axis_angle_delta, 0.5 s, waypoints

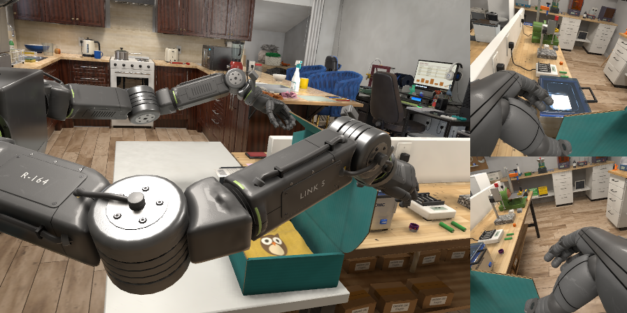R 740 -226 1077, 27 71 -65, 94 -34 2, 51, tips 13 8 104, 18 71 105, 4 71 105, -11 71 102, -23 73 92. L 751 242 1075, 20 -74 -64, -96 -27 1, 48, tips 13 -10 105, 18 -70 106, 3 -71 105, -11 -71 102, -22 -70 93. Base. Camera 310 -720 1302, 28 91 -31, 96 -27 9

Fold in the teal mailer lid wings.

right position: 1.1 0.4 -0.5; rotation: 0.70 0.65 -0.30 0.7; gripper: 5.1; thumb: 0.0 0.0 0.0; index: 0.0 0.0 0.0; middle: 0.0 0.0 0.0; ring: 0.0 0.0 0.0; little: 0.0 0.0 0.0
left position: 1.3 -0.5 -0.1; rotation: 0.26 -0.49 0.83 0.5; gripper: 5.0; thumb: 0.0 0.2 0.0; index: 0.0 0.0 0.0; middle: 0.0 0.0 0.0; ring: 0.0 0.1 0.0; little: -0.1 -0.2 -0.2
base: 0.0 0.0 0.0
